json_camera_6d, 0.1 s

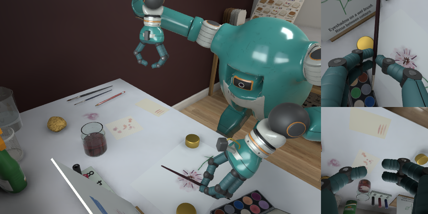R -39 -152 835, -7 90 44, 92 23 -32, 22, tips 0 -20 130, 12 19 130, -12 19 131. L 112 189 533, -60 69 40, -8 -55 83, 2, tips 0 10 145, 12 -9 146, -12 -9 146. Base. Camera 536, 1 -84 -54
{"right": {"position": [-0.039, -0.152, 0.835], "rotation": [0.387, -0.379, 0.841, 0.920, 0.226, -0.321], "gripper": 0.022, "thumb": [0.000, -0.020, 0.130], "index": [0.012, 0.019, 0.130], "middle": [-0.012, 0.019, 0.131]}, "left": {"position": [0.112, 0.189, 0.533], "rotation": [-0.793, -0.472, -0.385, -0.080, -0.546, 0.834], "gripper": 0.002, "thumb": [0.000, 0.010, 0.145], "index": [0.012, -0.009, 0.146], "middle": [-0.012, -0.009, 0.146]}, "base": [0.000, 0.000, 0.000]}

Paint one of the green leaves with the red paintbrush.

{"right": {"position": [-0.039, -0.152, 0.835], "rotation": [0.387, -0.379, 0.841, 0.920, 0.226, -0.321], "gripper": 0.022, "thumb": [0.000, -0.020, 0.130], "index": [0.012, 0.019, 0.130], "middle": [-0.012, 0.019, 0.131]}, "left": {"position": [0.119, 0.207, 0.505], "rotation": [-0.793, -0.475, -0.381, -0.080, -0.539, 0.839], "gripper": 0.000, "thumb": [0.000, -0.004, 0.139], "index": [0.012, 0.004, 0.141], "middle": [-0.012, 0.001, 0.142]}, "base": [0.000, 0.000, 0.000]}
